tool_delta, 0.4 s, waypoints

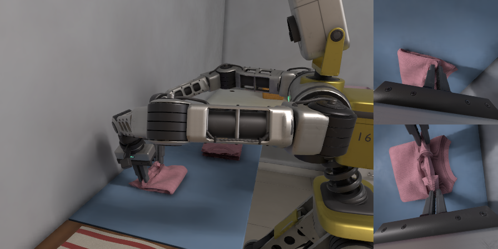R -89 452 918, 1 96 -30, -95 10 30, 4. L -127 453 796, 18 95 24, -95 10 31, 7. Base. Camera 492, 1 32 95, 100 -2 0

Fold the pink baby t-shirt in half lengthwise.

R501498497501500501496 L499497497501500500499 B500500500
